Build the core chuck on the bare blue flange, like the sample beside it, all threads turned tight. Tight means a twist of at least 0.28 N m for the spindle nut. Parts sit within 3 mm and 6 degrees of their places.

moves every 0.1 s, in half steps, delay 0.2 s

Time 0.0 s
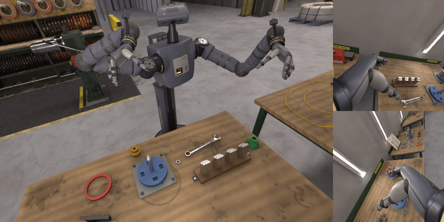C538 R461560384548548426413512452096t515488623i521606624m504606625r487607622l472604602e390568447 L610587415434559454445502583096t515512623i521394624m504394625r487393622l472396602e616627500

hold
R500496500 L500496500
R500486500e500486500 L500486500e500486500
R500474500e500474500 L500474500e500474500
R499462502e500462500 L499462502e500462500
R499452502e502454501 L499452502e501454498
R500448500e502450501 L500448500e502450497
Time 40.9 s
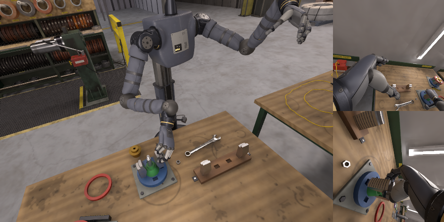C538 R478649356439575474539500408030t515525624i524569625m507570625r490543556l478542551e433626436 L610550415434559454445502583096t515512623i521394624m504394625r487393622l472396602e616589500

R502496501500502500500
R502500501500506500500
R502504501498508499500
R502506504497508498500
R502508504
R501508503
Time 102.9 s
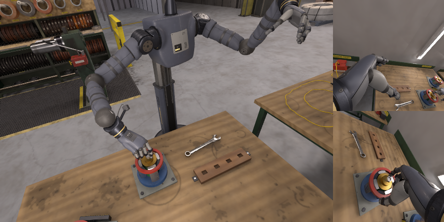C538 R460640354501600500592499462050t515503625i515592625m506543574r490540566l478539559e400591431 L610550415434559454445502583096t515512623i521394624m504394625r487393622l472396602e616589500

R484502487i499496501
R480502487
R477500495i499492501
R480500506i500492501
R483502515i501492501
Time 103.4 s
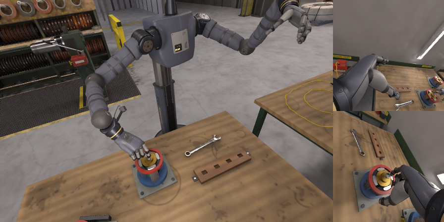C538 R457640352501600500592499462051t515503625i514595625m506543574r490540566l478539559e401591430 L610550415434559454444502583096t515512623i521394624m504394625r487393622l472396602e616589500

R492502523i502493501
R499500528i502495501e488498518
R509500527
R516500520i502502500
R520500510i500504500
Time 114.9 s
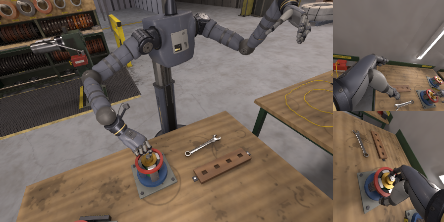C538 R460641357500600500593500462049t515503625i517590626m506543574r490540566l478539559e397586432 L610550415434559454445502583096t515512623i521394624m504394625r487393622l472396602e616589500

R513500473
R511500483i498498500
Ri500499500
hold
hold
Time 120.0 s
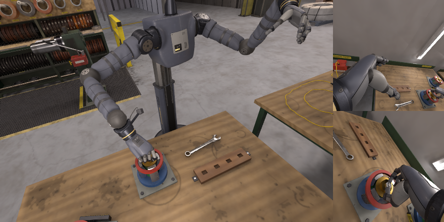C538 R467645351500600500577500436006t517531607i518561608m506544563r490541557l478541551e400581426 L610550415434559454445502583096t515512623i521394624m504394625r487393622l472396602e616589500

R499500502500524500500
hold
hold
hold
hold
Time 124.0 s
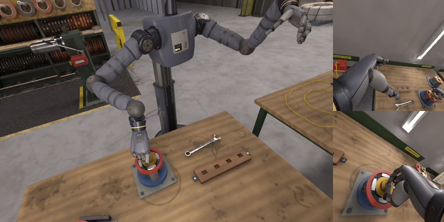C538 R467645351500600500509500400006t517532607i518561608m506545562r490543556l478542551e402591429 L610550415434559454445502583096t515512623i521394624m504394625r487393622l472396602e616589500

hold
hold
R501500503500516500500
R499500504500532500500
R499500504500538500500
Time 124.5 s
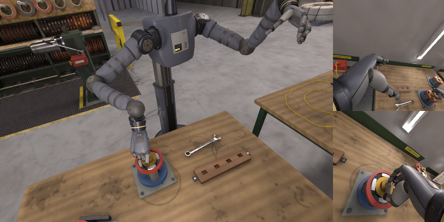C538 R467645351500600500505500400006t517532607i518561608m506545562r490543556l478542551e403593428 L610550415434559454445502583096t515512623i521394624m504394625r487393622l472396602e616589500

R498500503502538501500
R499500504502538501500
R499500504500540500500t505517491
R498500503500540500500
R497500505500538500500
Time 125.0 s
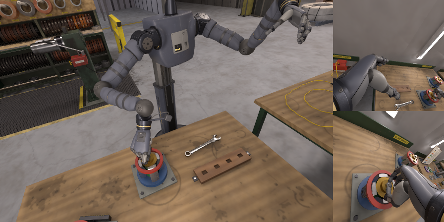C538 R467645351500600500470500405006t513532607i518562609m506545562r490543556l478542551e411602426 L610550415434559454444502583096t515512623i521394624m504394625r487393622l472396602e616589500

R497500505502524501500t509518490
hold
hold
R498498503500500500500
hold
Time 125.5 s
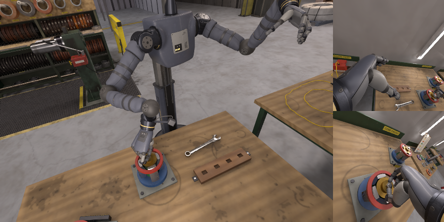C538 R467645351500600500455500411007t512531607i518562609m506545562r490543556l478542551e416605425 L610550415434559454444502583096t515512623i521394624m504394625r487393622l472396602e616589500

Rt511519489
hold
Rt509517492i504483490
Rt504507497i501492496
Rt500499500i500501500
Rt500498500i500502500
Rt500496501i500503500
Rt499496500i499504500
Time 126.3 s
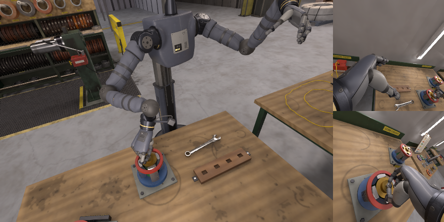C538 R467645351500600500455500411009t512530607i518563609m506545562r490543556l478542551e415605425 L610550415434559454445502583096t515512623i521394624m504394625r487393622l472396602e616589500

Rt501497499i499506499m500499504r500498504l501498502
Rt504498499i500504499m500498507r500499503l500499503
Ri500501499m500499508r500498507l500498505
Rt503500500m500500506l500499504
Rm500500505r500500504
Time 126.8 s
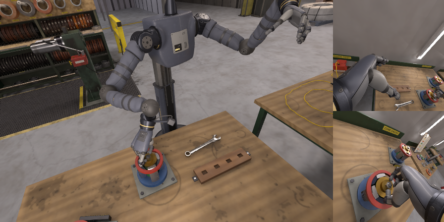C538 R467645351500600500455500411015t515525607i517569608m506543569r490541560l478540555e416605425 L610550415434559454445502583096t515512623i521394624m504394625r487393622l472396602e616589500

Rt501500500r500500502l501500502
Rt501500500r500500502
Rt501497500i500502500l500500502
R499490502t499491501i499509500l500500501
R496480502500502500500l500500501
R496462502t499495500
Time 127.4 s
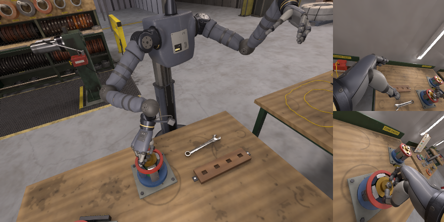C538 R467645351500600500455500411017t517524607i517570608m506543574r490541565l478539559e415605425 L610550415434559454445502583096t515512623i521394624m504394625r487393622l472396602e616589500

R494446498501502498500t500498499
R469442489496498488500
R440444478491494477500
R420458472486492470500
R415476469483490463500
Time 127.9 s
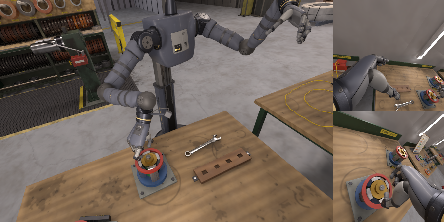C538 R462633350506600498455501411028t516517607i516577608m506543574r490541566l478539559e408599427 L610550415434559454445502583096t515512623i521394624m504394625r487393622l472396602e616589500

R408488466484490459500
R401490462482490455500
R397490460482492455500
R399488461483492460500
R412490467486494470500
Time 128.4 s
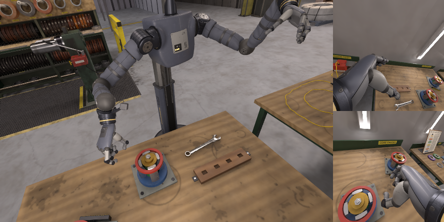C538 R439627341543589485464502407028t516517607i516577608m506543574r490541566l478539559e401606446 L610550415434559454445502583096t515512623i521394624m504394625r487393622l472396602e616589500

R440494475491496480500
R467496485497498491500
hold
R500498500500500500500
hold
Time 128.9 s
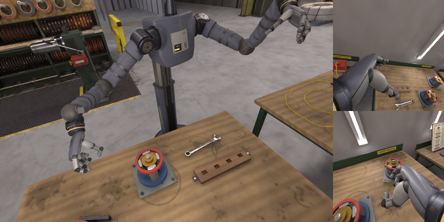C538 R422625334561577480468500405028t516517607i516577608m506543574r490541566l478539559e402607445 L610550415434559454445502583096t515512623i521394624m504394625r487393622l472396602e616589500

hold
hold
hold
hold
hold
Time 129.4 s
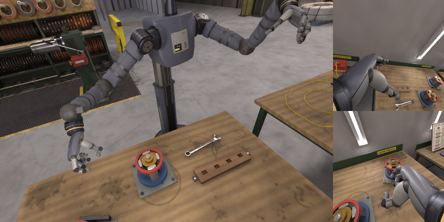C538 R422624334561577480468500405028t516517607i516577608m506543574r490541566l478539559e402607445 L610550415434559454445502583096t515512623i521394624m504394625r487393622l472396602e616589500

hold
hold
hold
hold
hold
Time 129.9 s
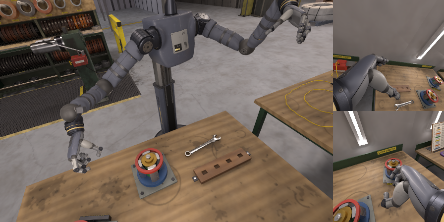C538 R422624334561577480468500405028t516517607i516577608m506543574r490541566l478539559e402607445 L610550415434559454445502583096t515512623i521394624m504394625r487393622l472396602e616589500

hold
hold
hold
hold
hold
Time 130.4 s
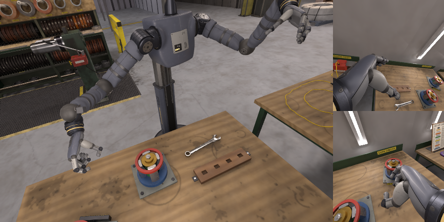C538 R422624334561577480468500405028t516517607i516577608m506543574r490541566l478539559e402607445 L610550415434559454445502583096t515512623i521394624m504394625r487393622l472396602e616589500

done
